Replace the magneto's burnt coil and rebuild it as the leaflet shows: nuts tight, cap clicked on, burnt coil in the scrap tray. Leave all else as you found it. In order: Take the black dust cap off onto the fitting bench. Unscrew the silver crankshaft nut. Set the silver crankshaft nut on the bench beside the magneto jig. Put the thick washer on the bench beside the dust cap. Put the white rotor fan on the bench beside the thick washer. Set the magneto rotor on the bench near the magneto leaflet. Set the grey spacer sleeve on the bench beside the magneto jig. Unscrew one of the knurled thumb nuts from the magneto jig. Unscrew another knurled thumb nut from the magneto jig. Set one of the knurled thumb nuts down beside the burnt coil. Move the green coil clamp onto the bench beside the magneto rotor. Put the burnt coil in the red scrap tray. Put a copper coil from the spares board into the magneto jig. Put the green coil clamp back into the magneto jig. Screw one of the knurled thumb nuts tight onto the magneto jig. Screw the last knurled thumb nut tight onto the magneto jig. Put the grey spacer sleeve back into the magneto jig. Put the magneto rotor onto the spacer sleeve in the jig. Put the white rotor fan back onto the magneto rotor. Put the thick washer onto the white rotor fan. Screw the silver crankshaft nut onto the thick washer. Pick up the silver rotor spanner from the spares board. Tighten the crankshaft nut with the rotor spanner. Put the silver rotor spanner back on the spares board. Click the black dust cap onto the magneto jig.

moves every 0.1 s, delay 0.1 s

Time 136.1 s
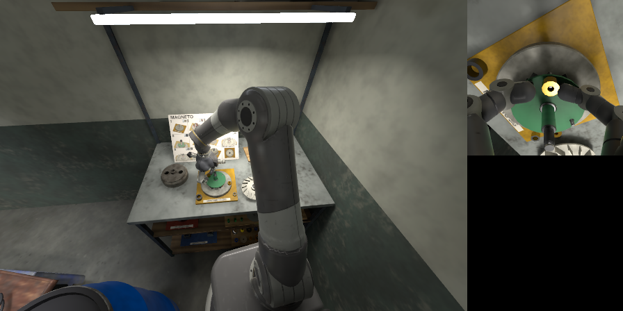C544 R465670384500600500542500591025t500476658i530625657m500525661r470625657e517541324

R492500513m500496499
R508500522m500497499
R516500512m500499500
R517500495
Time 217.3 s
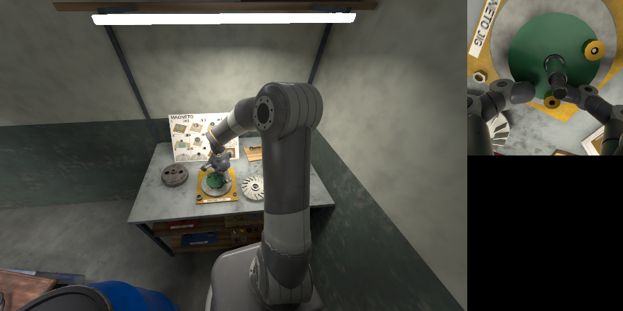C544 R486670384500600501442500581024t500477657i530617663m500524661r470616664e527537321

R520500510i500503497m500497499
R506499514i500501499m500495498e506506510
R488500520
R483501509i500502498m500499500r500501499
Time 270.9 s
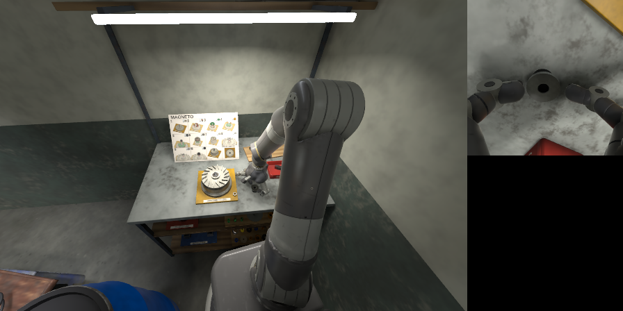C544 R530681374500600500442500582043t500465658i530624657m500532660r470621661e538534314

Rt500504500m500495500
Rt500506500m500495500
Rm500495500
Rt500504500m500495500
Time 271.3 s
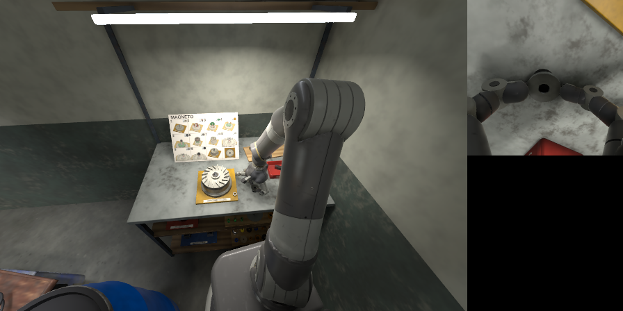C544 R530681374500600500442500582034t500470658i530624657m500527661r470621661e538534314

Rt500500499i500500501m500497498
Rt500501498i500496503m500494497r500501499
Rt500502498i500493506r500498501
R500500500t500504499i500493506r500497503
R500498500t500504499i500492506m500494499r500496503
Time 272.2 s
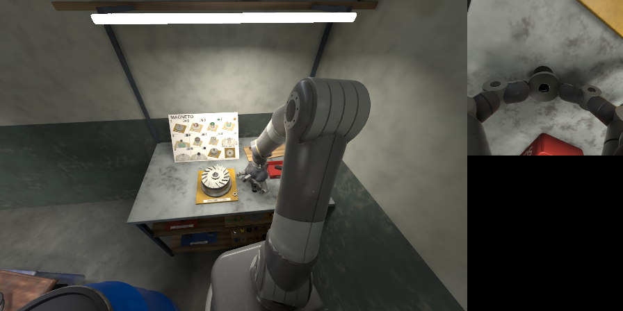C544 R530675374500600500442500582033t500470658i530611667m500526660r470613667e537531307

R493452501500498499500i500492505
R480457503500494499500i500492505r500494503
R466469505499489500500i500492504r500494503
R455482507499485500500i500494503r500494503
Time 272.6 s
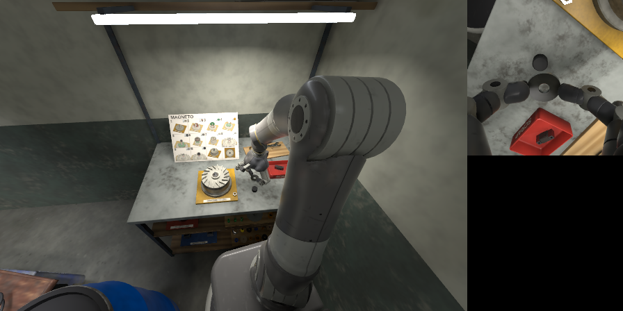C544 R525656375500600501437499578033t500470658i530602673m500526660r470604672e533527296

R448491508499483500500i500496502r500494503
R447493507499483500500i500496502r500494503
R447493507500483500500
R447493507500482501500
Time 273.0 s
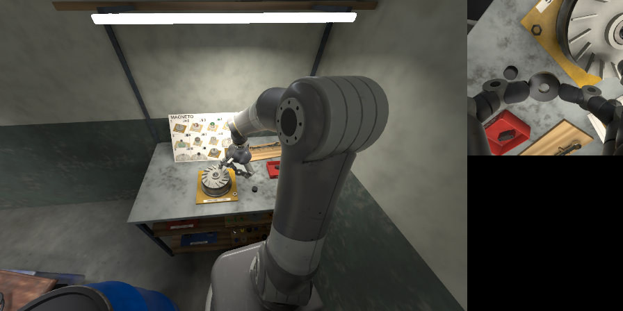C544 R502651377501600500419501559033t500470658i530596676m500526660r470597675e529528301

R449496507500483501500
R453501507500485501500
R464508504500488501500
R480516502501493500500
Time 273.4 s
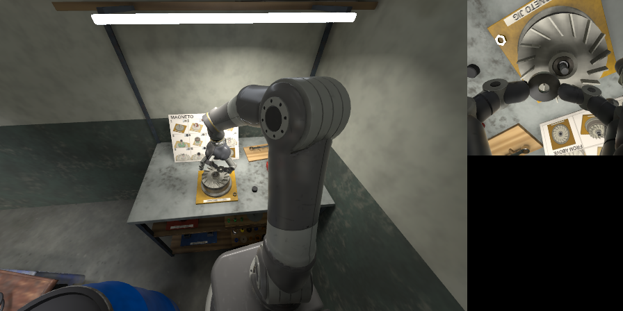C544 R480650380500600499407500537033t500470658i530595677m500526660r470596676e525532310

R493515501
R500507500500500501500
hold
hold
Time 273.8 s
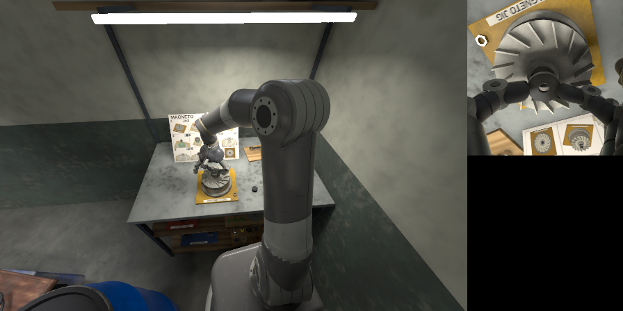C544 R477655381500600500406500534033t500470658i530595677m500526660r470595676e524533312

hold
R500503500
R499506499
R499509499
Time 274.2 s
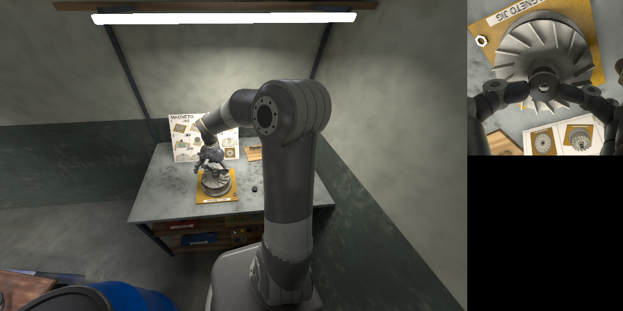C544 R477656381500600500406500534033t500470658i530595677m500526660r470595676e524533313

R500509500
R500509500
R500507500
R500504500
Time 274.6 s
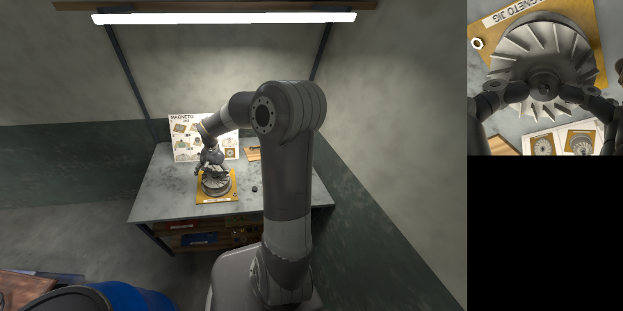C544 R477660381500600500406500534033t500469658i530595677m500526660r470595676e524534315

hold
hold
R500500500t500503499m500496499
Rt500501500m500499500
Rt500498500m500502500
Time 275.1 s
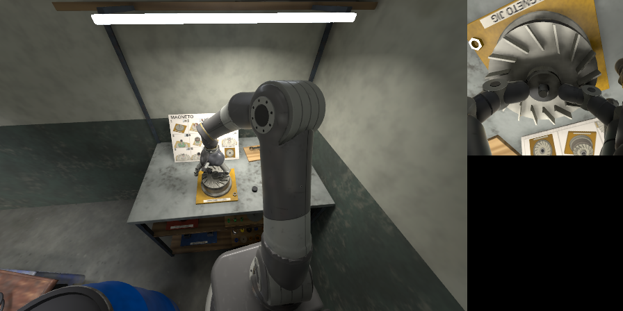C544 R477661381500600500406500534033t500469658i530595677m500526660r470595676e524534315

R500501500t500497500m500503500
Rt500495500m500505500
R500498500t500493502i500509496m500508501r500508496
R500489500t500495501i500517491r500517491
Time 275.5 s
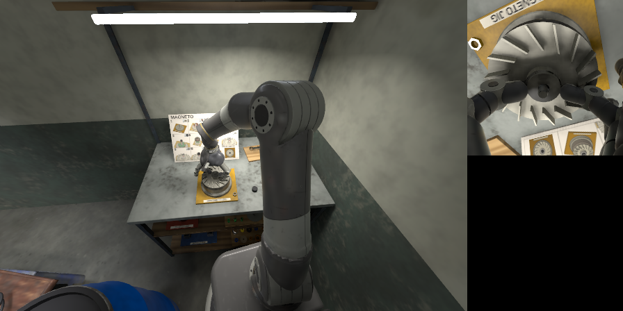C544 R477661381500600500406500534041t500465658i530596676m500530660r470596676e524534315

R501481499500498500500t500497500i500518489r500521487
R507474495500489500500i500515490m500502500r500519486
R515473491500479500500i500513491r500513490
R522485486500469500500i500512491r500509493
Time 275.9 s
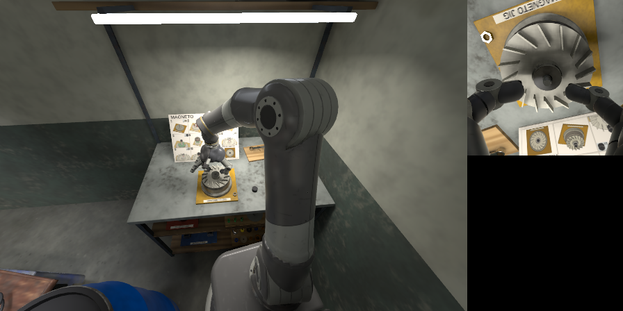C544 R480650379500600500401500517048t500463659i530617664m500535661r470619661e526531307

R526499482500462499500r500505496
R528505482499460499500
R528505482499460500500i500503497
R527504482500460500500i500502498r500502498
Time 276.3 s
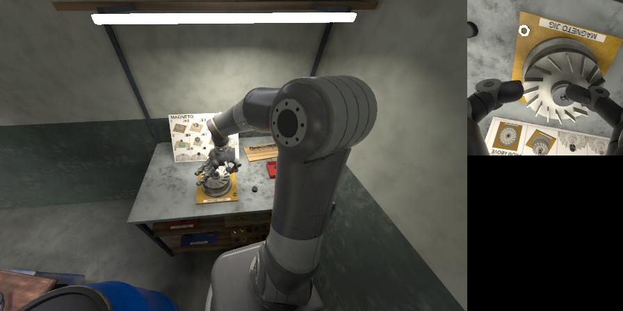C544 R492651371499600500409500458049t500463659i530623659m500535661r470623659e530527297

R526506482500461499500i500502498
R521520485500468499500i500503497
R516535490499477499500
R509539495499487500500
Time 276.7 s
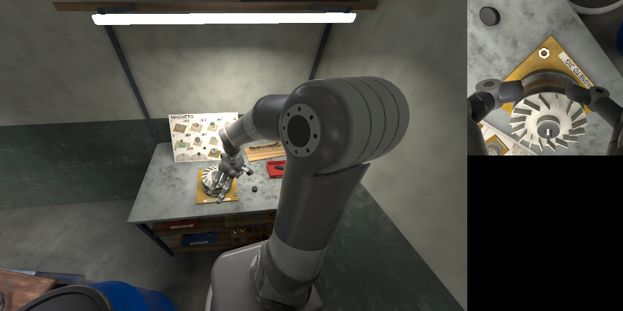C544 R501660364500600500441500420049t500463659i530622659m500535661r470623659e532527295

R503535498
R500523499
R500511500
R500503500
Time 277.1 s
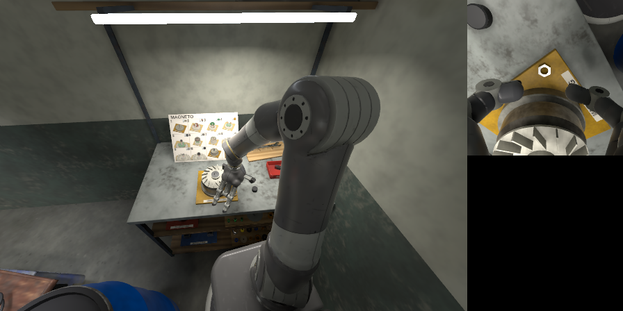C544 R502671364500600500444499417049t500463659i530622659m500535661r470623659e533529304

hold
hold
R501506500t500508499i500503498m500493499r500502498e504502506
R501514499500499500500t500502500i500502498m500498499
R501523499t500507498i500499500m500489496r500499500
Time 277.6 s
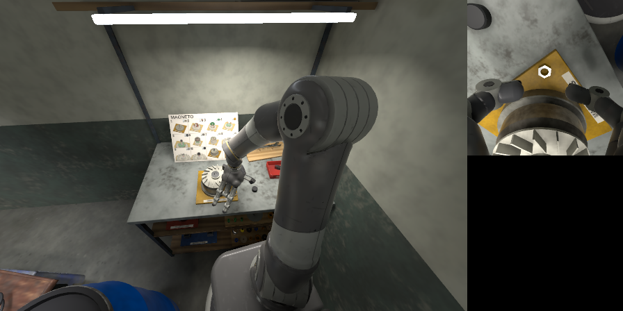C544 R502673364500600500444500417044t500465658i530623658m500532661r470622659e534531307

R501527499t500504500i500501499m500495500r500502498
R500522499t500507500r500503497
R500514500m500498501
R500506500t500502499m500495498
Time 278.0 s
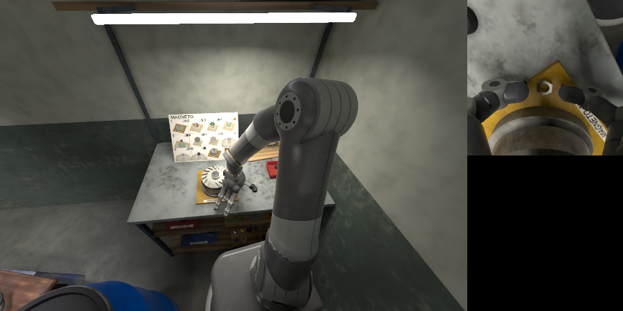C544 R502683363500600499444499417032t500471658i530624657m500526660r470620661e534534315

Rt500508497i500494505m500485494r500501499
Rt500514493i500493506m500476487r500497502
Rt500515494i500493506m500479489r500494505
Rt500497503i500504496m500511506r500508493
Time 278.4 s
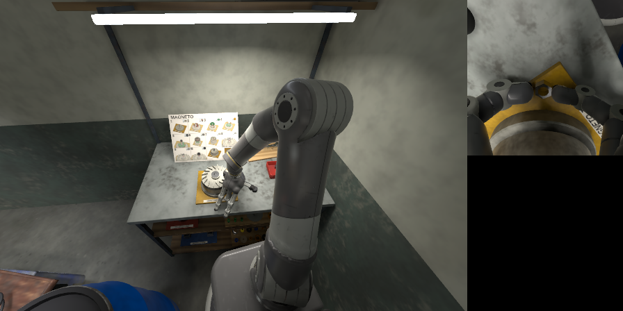C544 R503684363500600500444500417014t500477655i530619661m500514654r470616664e534534315

Rt500496503i500506495m500507506r500510491
R500502500t500503500i500502498m500495501r500507494
R500503500t500510496i500493506m500480491r500498501
R500504500t500515493i500493506m500474485r500494505
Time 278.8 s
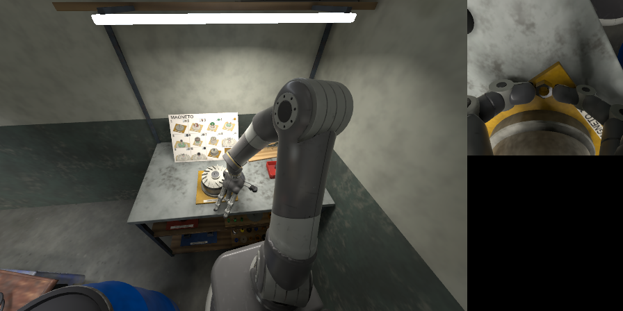C544 R503684364500600500444500417016t500477656i530622659m500516658r470620661e534534315

Ri500492506m500478487r500493505
Rt500516494i500492506m500477487r500495504
Ri500492506r500496503
Ri500492505r500494504
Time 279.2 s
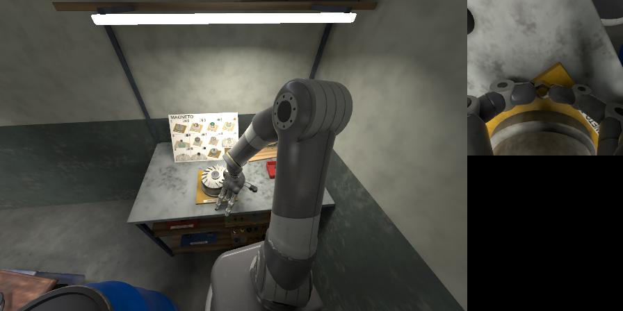C544 R503684364500600500444500417013t500478655i530613667m500514657r470612668e534534315

Ri500492505r500497502
R500502499
R500500499i500494503r500498501
R500496499
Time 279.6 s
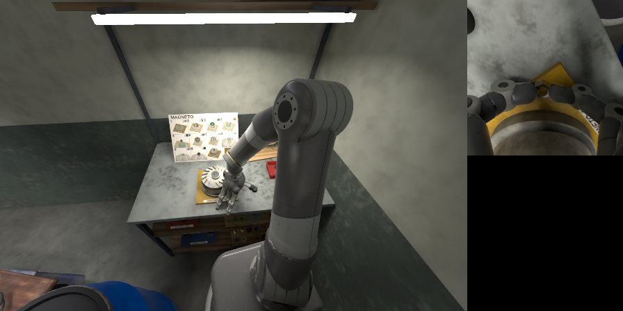C544 R503683364500600500444500417012t500479656i530604672m500514658r470608670e534534315

R500492499i500496502m500476485
R500480500i500495502r500497502
R500467500
R500456500
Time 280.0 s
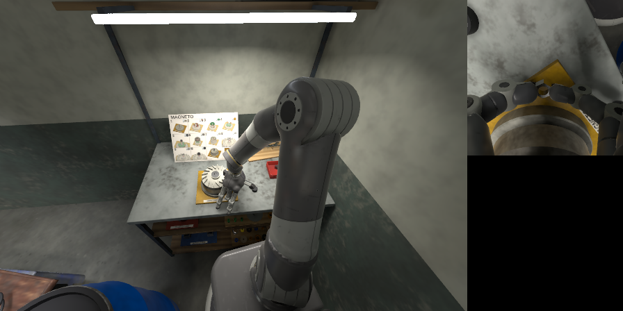C544 R503677363500600500444500417012t500479656i530598675m500515659r470605672e535531307

R499450500t500514492i500497501m500475484
R492452505500501500500r500501499
R483458512500502500500
R472471520499503500500
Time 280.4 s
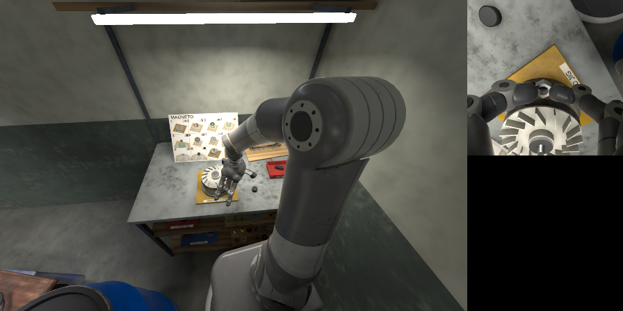C544 R500656365500600501443501418012t500479656i530595676m500515659r470603673e532526293

R462484526499504500500r500498501
R458494529499504499500
R459498528500504500500r500496502
R469507520500503501500
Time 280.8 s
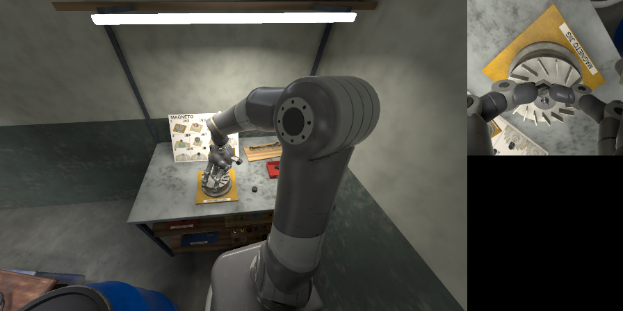C544 R484650376501600500439500421012t500479656i530594676m500515659r470602673e530531307

R483518511500502500500
R493518505501501500500r500497501
R498510502
hold
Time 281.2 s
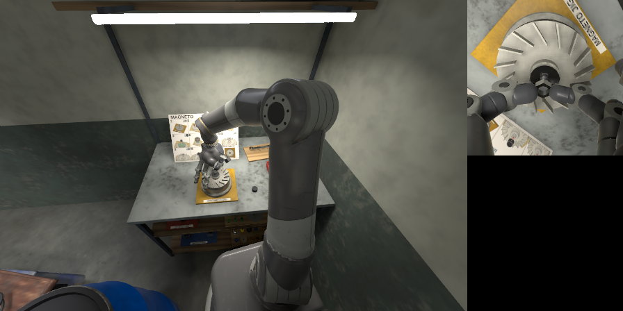C544 R477656381501600500436500423012t500479656i530594676m500515659r470599675e529534315

Rr500497501
R500500500
hold
hold
R499502499
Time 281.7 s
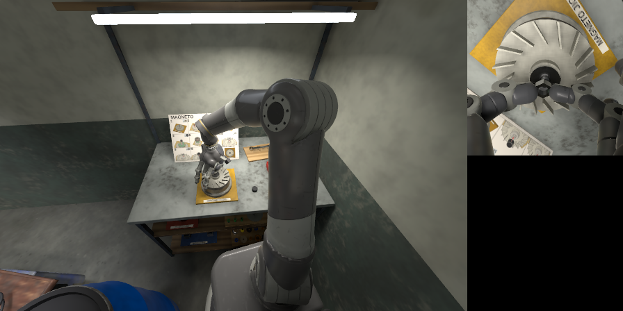C544 R477656381500600500437500423012t500479656i530594676m500515659r470595676e529534315

R499505498
R499507498
R500508499
R500506500
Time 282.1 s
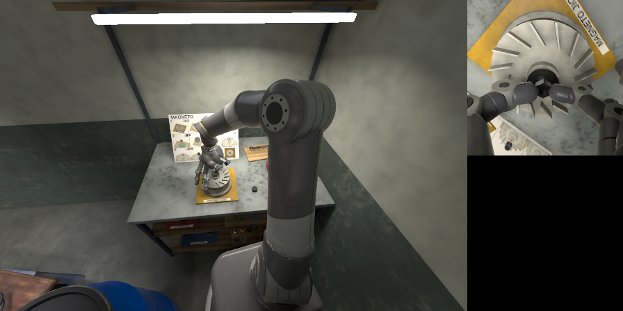C544 R477659380500600500437500423012t500479656i530594676m500515659r470595676e528535316

hold
hold
R499503500500521500500
R499503501500542501500
R500503501499548501500
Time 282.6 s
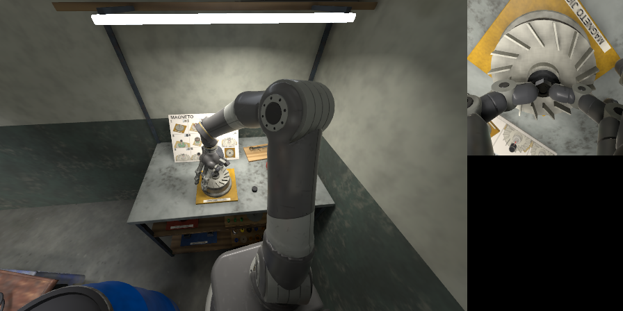C544 R477659381500600501421501439012t500479656i530594676m500515659r470595676e527534315

R500503501499548500500
R500503500500549500500
R500503500500549500500
R500503500500548500500
